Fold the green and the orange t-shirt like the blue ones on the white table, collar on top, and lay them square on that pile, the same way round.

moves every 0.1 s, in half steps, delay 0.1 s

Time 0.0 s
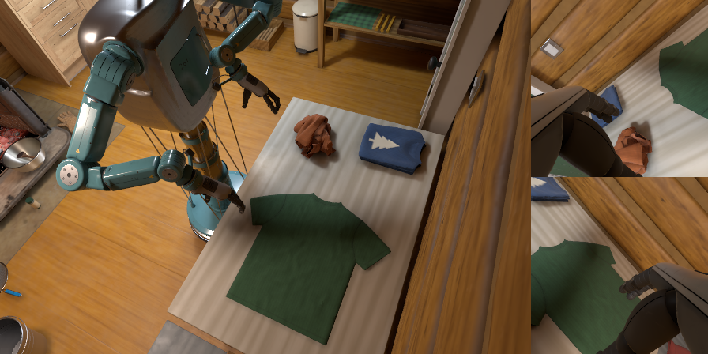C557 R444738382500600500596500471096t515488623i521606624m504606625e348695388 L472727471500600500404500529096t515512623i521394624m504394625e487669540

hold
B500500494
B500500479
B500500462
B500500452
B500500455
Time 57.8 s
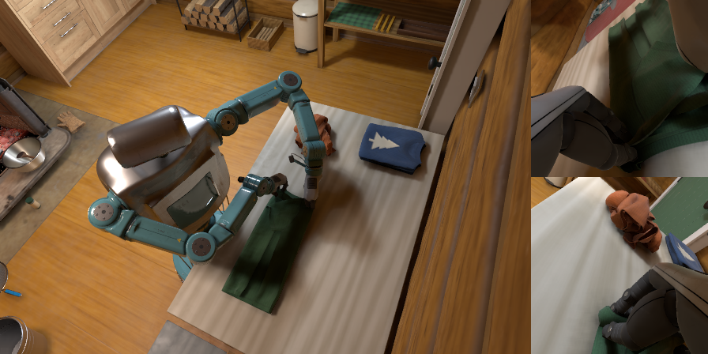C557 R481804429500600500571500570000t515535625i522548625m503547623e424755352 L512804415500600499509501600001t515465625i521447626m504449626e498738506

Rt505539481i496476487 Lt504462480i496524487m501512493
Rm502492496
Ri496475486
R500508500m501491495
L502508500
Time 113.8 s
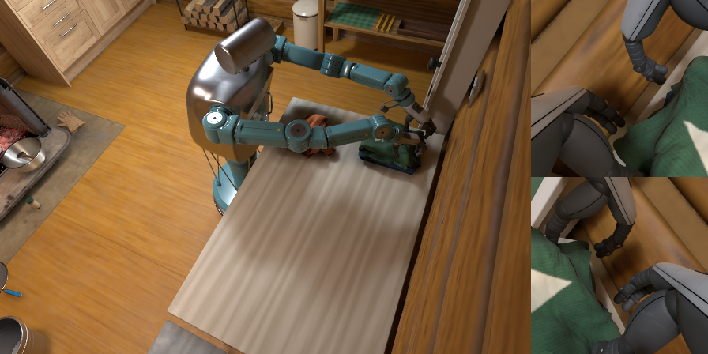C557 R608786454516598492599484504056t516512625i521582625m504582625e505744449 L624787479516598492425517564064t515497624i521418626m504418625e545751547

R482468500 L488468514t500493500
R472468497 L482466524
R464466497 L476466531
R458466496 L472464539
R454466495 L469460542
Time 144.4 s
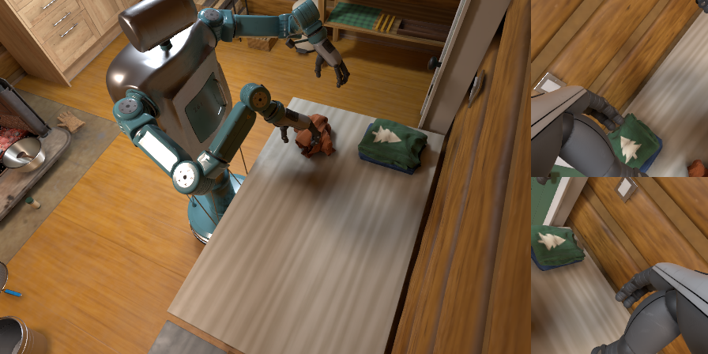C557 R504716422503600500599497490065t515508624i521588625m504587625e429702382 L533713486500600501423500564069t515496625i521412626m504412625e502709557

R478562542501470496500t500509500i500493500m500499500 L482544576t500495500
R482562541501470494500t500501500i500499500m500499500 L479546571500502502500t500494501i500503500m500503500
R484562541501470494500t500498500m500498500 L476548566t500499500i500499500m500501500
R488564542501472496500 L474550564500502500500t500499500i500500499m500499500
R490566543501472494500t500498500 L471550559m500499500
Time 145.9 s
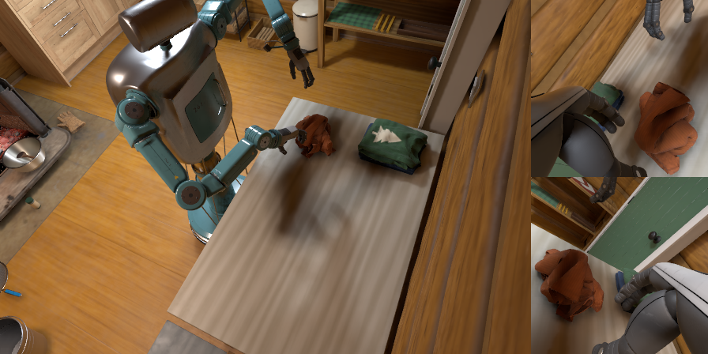C557 R499764455516598512580480557060t515510624i521584625m504584625e419731387 L510752528500600500436500577060t515491624i521416625m504415625e467679610

L500502502
hold
hold
hold
R508500508502498499500t500501500i500499500m500499500
R517500516505498495500t500507500i500493500m500493500
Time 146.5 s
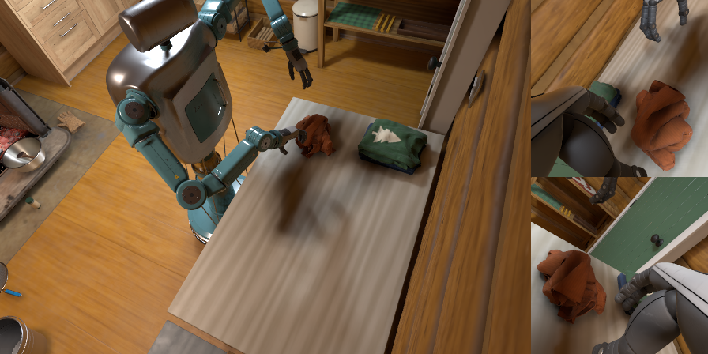C557 R499765456517598512579479558060t515510624i521584625m504584625e419732387 L509753529500600500437500577060t515491624i521416625m504415625e467678610

R526502527506496493500t500512500i500488500m500488500
R535506533508496492500t500511500i500488500m500488500
R540508538509494488500t500503500i500498500m500499500
R542512541512494486500t501514497i500491498m500496498
R542514541512494486500t500502500i500498500m500498500
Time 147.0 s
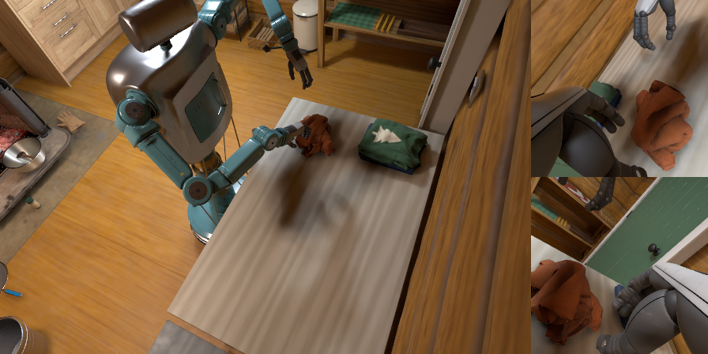C557 R505766462522596518576472559037t515520624i521572625m504572626e423734393 L509753529500600500437500577060t515491624i521416625m504415625e467678610

R540516540512496486500t500507498i500494499m500495499
R536518539510496486500t501517495i500488497m500492498
R532522539510494486500t500497501i500502501m500500501
R528524538512494486500m500503501
R526526535512494486500
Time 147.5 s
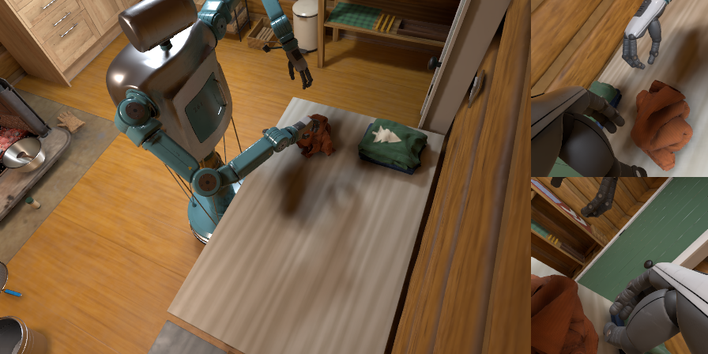C557 R517770475533590530567456559015t516535621i521562623m504567624e428737403 L509753529500600500437500577060t515491624i521416625m504415625e467678610

R523532534512494486500
R524538530511494488500e516504537
R521544524509496490500
R517544523508496492500
R510536519506496491500
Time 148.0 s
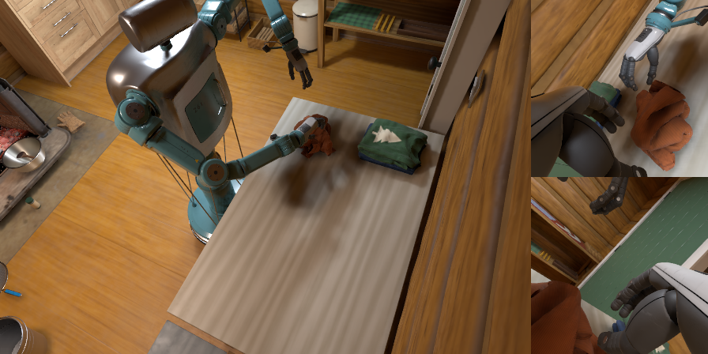C557 R523779483540582540559443557032t515523624i521570626m504571625e431739413 L509753529500600500437500577060t515491624i521416625m504415625e467678610

R505528514504498493500
R503516505501498496500
hold
hold
hold
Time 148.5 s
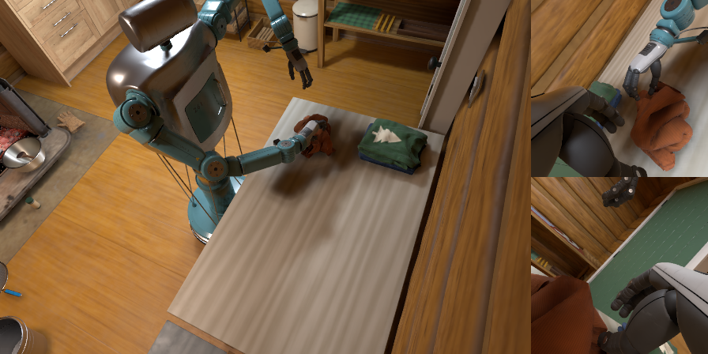C557 R525785486543579544555439556032t515523624i521570626m504571625e429745424 L509753529500600500437500577060t515491624i521416625m504415625e467678610

hold
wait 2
R502502507e505494503
R505506512e508492510
R509506514e510492517
R510504517500502498500e511494521 L500500500
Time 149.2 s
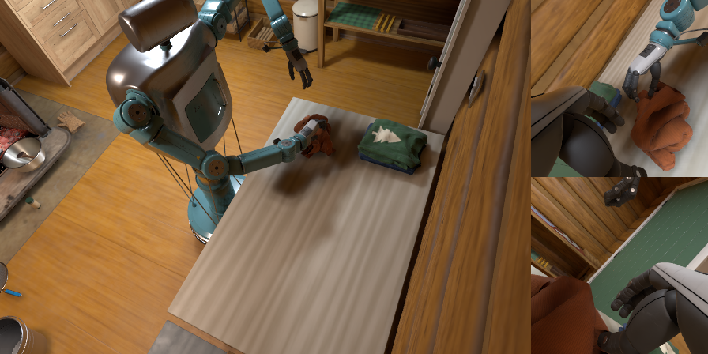C557 R526786488543579544555439557032t515523624i521570626m504571625e430745425 L509753529500600500437500577060t515491624i521416625m504415625e467678610

R511502521e513492524
R511502521500500500500e513490524
R511500521e514488526
R509500521e513488524
R508500518e511488521
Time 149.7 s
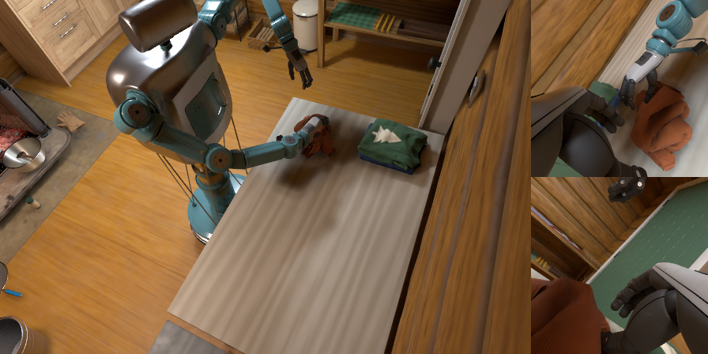C557 R528786493543579544555438556032t515523624i521570626m504571625e433742431 L509753529500600500437500577060t515491624i521416625m504415625e467678610

R507500514e510490517
R504500507
hold
hold
hold
R500500500
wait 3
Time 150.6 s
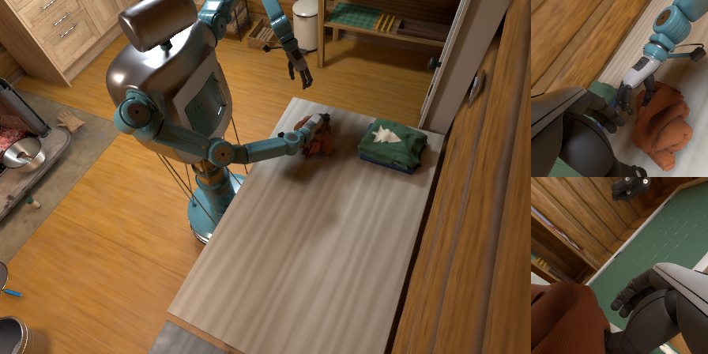C557 R530786496543579544555438556032t515523624i521570626m504571625e435740435 L509753529500600500437500577060t515491624i521416625m504415625e467678610

R503500505492496508500
R504500507484490515500
R506500508479488518500e542442506
R505504505477490519500e539442524
R505502505477490519500
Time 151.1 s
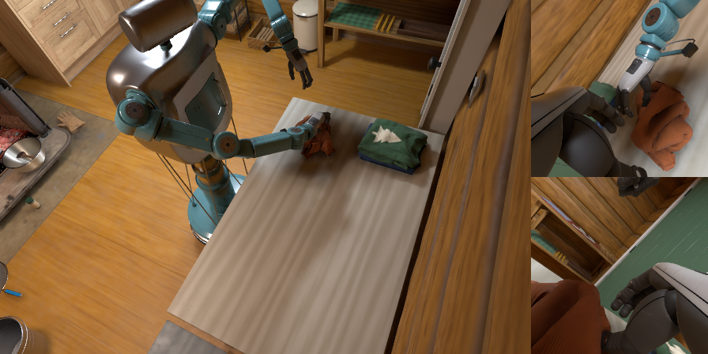C557 R530787497532587537557451566032t515523624i521570626m504571625e441733436 L509753529500600500437500577060t515491624i521416625m504415625e467678610

R501500506482490516500
R501498504489494510500
Re506486510
R500500500
hold
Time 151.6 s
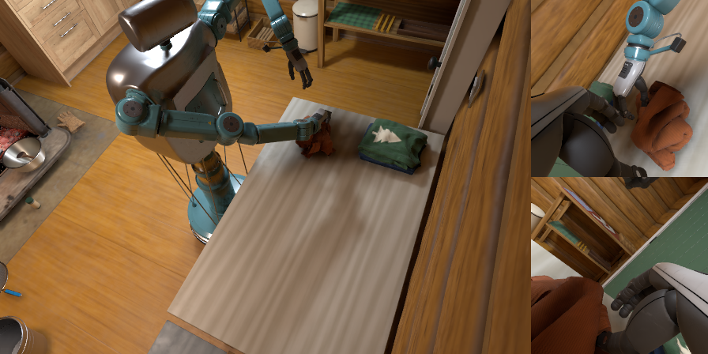C557 R530787498522593528557464574032t515523624i521570626m504571625e445723445 L509753529500600500437500577060t515491624i521416625m504415625e467678610

hold
hold
hold
R499500498t500502500i500498500
R497502497t500506500i500494500m500496500
R497502495
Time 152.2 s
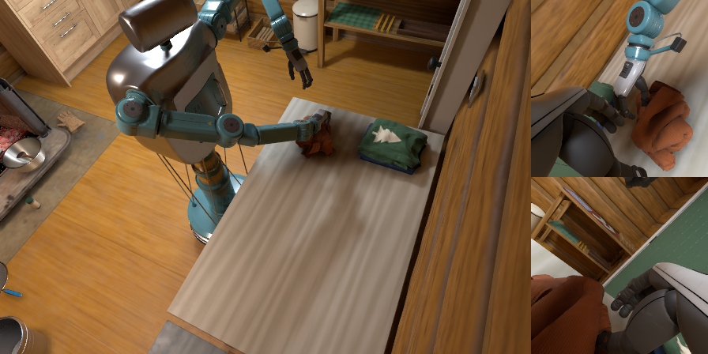C557 R530787497522593528557464574031t515524625i521569626m504571625e446724444 L509753529500600500437500577060t515491624i521416625m504415625e467678610

R497502495t500505500i500494500m500496500
R497502495t500505500i500494500m500496500
R497502497i500494500m500496500
R497502495t500505500i500494500m500496501
R497502495t500505500i500493500m500496501
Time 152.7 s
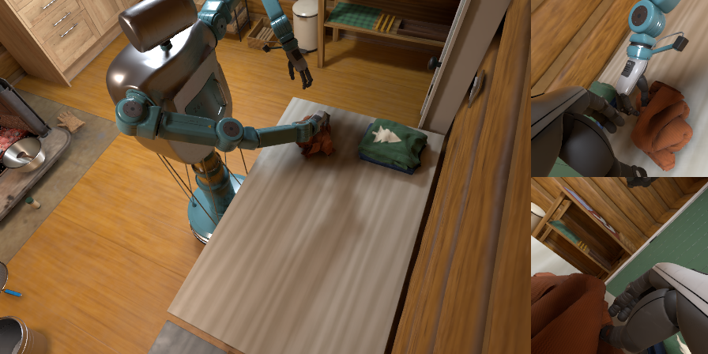C557 R529788496522593528557464574016t515532625i521560626m504564625e446725440 L509753529500600500437500577060t515491624i521416625m504415625e467678610

R497502495t500505500i500493500m500495500
R497502497t500505499i500493499m500494499
R497502495t500505499i500492498m500494499
R497502495t500505500m500495500
Rm500495500
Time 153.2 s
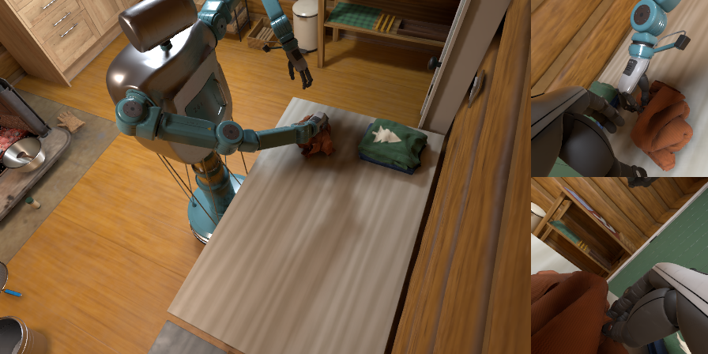C557 R528788495522593528557464574002t515537625i521552626m504556625e445725437 L509753529500600500437500577060t515491624i521416625m504415625e467678610

Rt500501499i500498499m500495500
Rt500500499m500495500
Rm500494500
Rt500511497i499495498m500498498
Rt502524491i498486494m500495496
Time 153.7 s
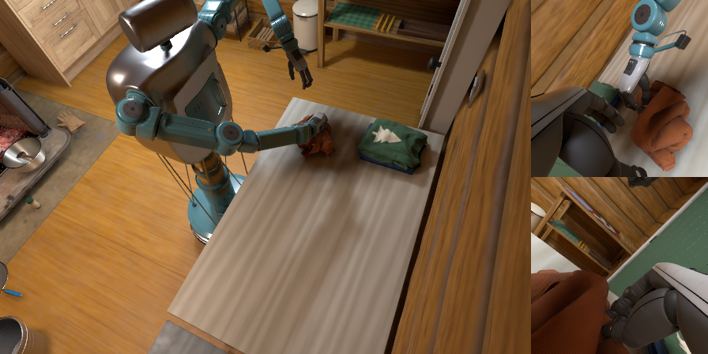C557 R528788495522593528557464574000t515535625i521551625m504549626e445725436 L509753529500600500437500577060t515491624i521416625m504415625e467678610

Rt504536483i498478489m501491493
Rt505538481i498476487m501489493
hold
hold
hold
hold
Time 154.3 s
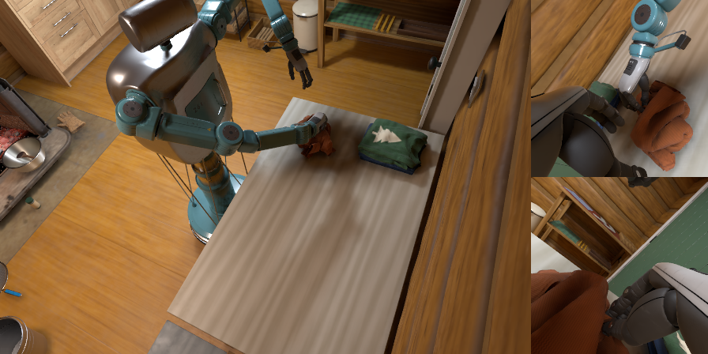C557 R528788495522593528557464574000t516538625i522551626m506552626e445725436 L509753529500600500437500577060t515491624i521416625m504415625e467678610

R500490500500502500500
R500478500
R501466496498504501500
R501456496e511468464
R501448496500504502500e511462462
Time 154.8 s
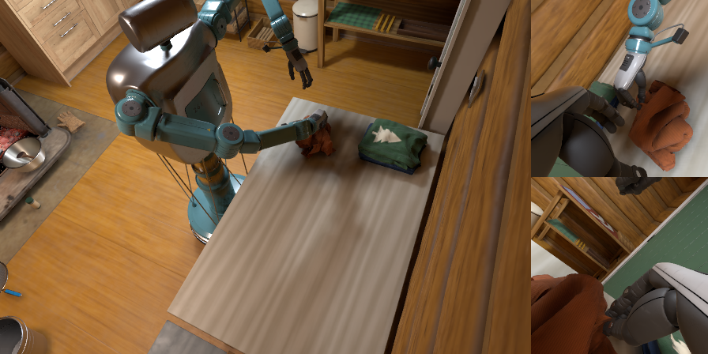C557 R528783494522594527559465573000t516538625i522551626m506552626e447722432 L509753529500600500437500577060t515491624i521416625m504415625e467678610

R499444496500506500500e512454460
R496442493500508500500e512442458
R494442492502510500500e513430462
R492442490502510500500e515410473
R490444489502508499500e514388491
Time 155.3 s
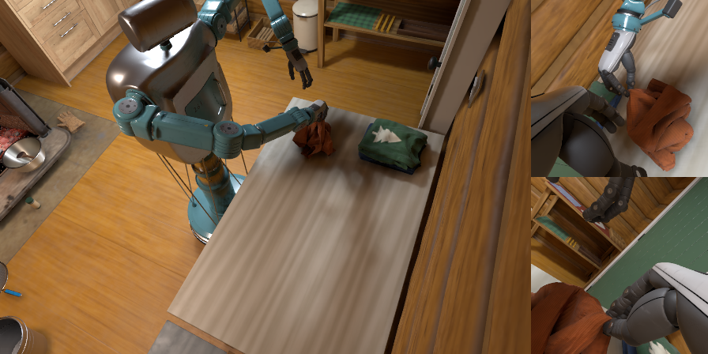C557 R528769493524594525563465569000t516538625i522551626m506552626e450708421 L509753529500600500437500577060t515491624i521416625m504415625e467678610

R487444485502508499500e510374509
R486446480502510500500e502382517
R487450478502510500500e495408511
R488456481502508500500
R489466485500506500500
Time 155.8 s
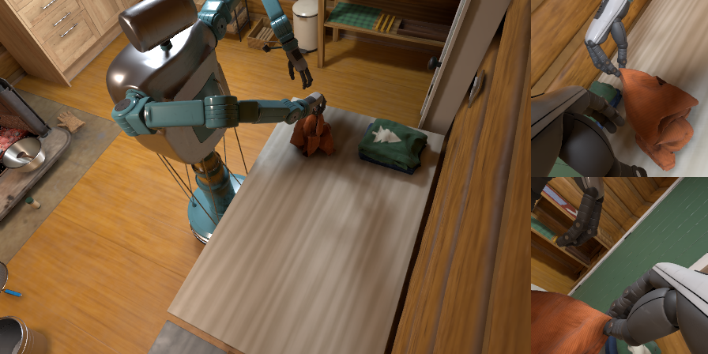C557 R525755488527593525568463563000t516538625i522551626m506552626e451679422 L509753529500600500437500577060t515491624i521416625m504415625e467677610

R492474490
R495488495
R499496498
hold
hold
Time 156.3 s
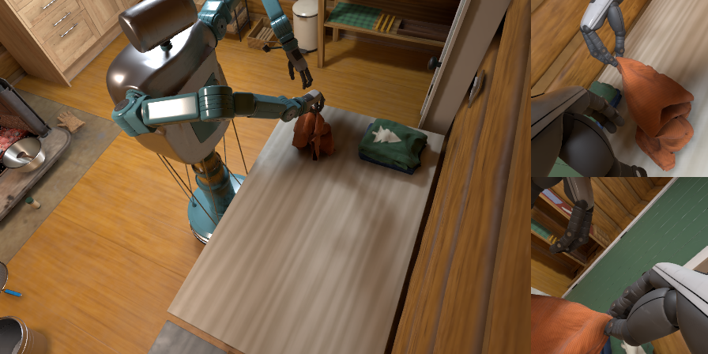C557 R523750486528593524570463562000t516538625i522551626m506552626e450671422 L509753529500600500437500577060t515491624i521416625m504415625e467677610

hold
hold
hold
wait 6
R497490495500504498500e495488495
R494476490502506499500
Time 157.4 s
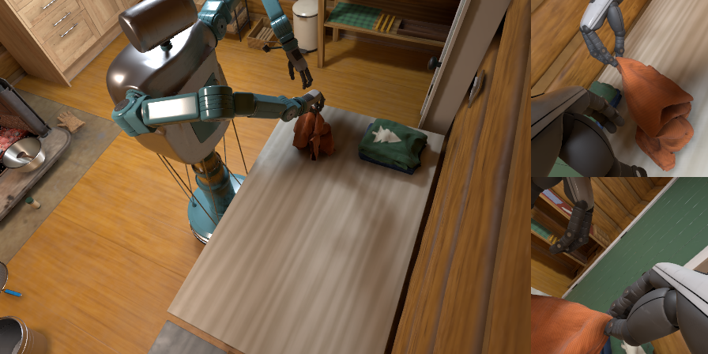C557 R523750486528593524570463562000t516538625i522551626m506552626e450671422 L509753529500600500437500577060t515491624i521416625m504415625e467677610

R491460486502506499500
R488450483502508499500e482454489
R485440478503510497500e476448482
R481436475503510497500e470446478
R480434473503510497500e466446477
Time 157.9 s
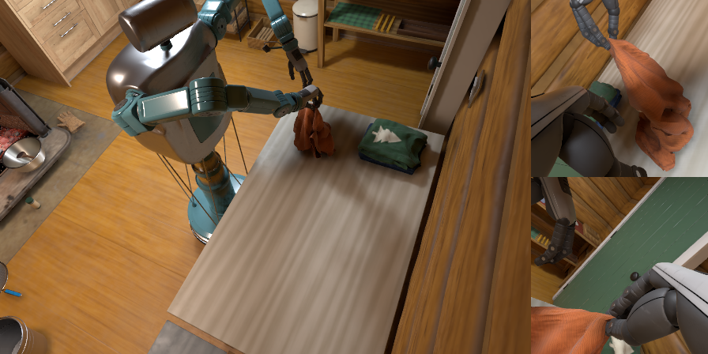C557 R521741483531592524572461557000t516538625i522551626m506552626e446661419 L509753529500600500437500577060t515491624i521416625m504415625e467677610

R480436471503510497500e465450475
R483436469503510497500
R481438467503512497500
R479440466501512496500
R482440465501514496500
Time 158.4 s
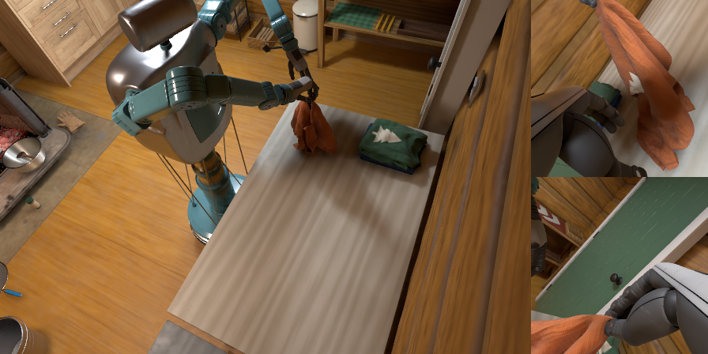C557 R516722474537590523576456547000t516538625i522551626m506552626e436647414 L509753529500600500437500577060t515491624i521416625m504415625e467678610

R480440464503514497500
R478440462503514497500
R479442460501516496500
R479444460501516496500
R480450462501514496500
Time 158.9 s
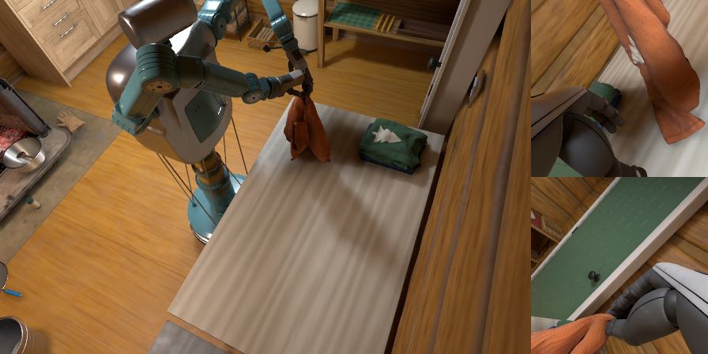C557 R511706464544588520580452536000t516538625i522551626m506552626e422632417 L509753529500600500437500577060t515491624i521416625m504415625e467678610

R482456465500512498500
R484466472500510498500
R489474479500506498500
R494486490
hold
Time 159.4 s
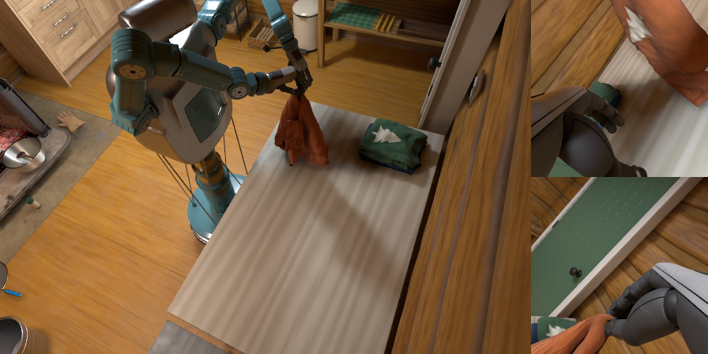C557 R506696455548586516582450528000t515538625i522551626m506552626e411624419 L509753529500600500437500577060t515491624i521416625m504415625e467678610

hold
hold
R500500500
hold
hold
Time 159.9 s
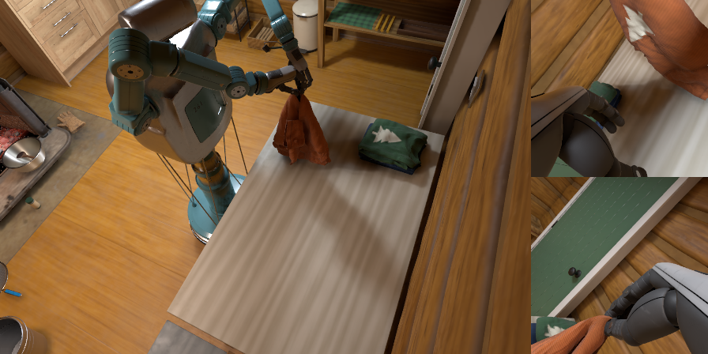C557 R506695455548586516582450528000t515538625i522551626m506552626e410624419 L509753529500600500437500577060t515491624i521416625m504415625e467678610

hold
R500498500 L500498500
R500492500e497490512 L500492500
R500482500e496480516 L500482500e497490503
R498470501500502500500e495470511 L500472500e495484505
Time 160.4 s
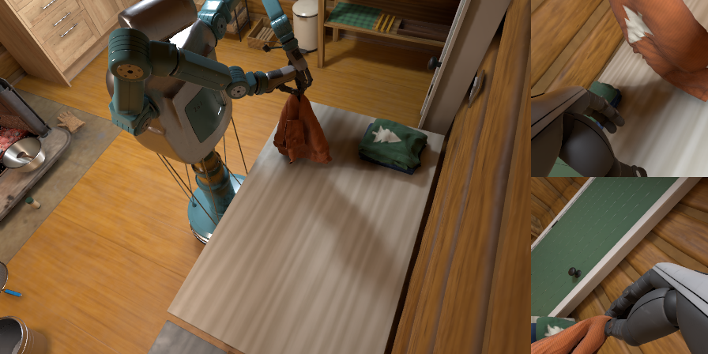C557 R506695455548586516582450528000t515538625i522551626m506552626e410623420 L509752529500600500437500577060t515491624i521416625m504415625e467677610

R498462501e495464503 L500462500e495478505
R500452500e494460501 L500454500e495470505
R500448500e492458498 L500450500e493466504
R500450500e494458499 L500452500e493468504
R500456500e498460500 L500456500e495472505
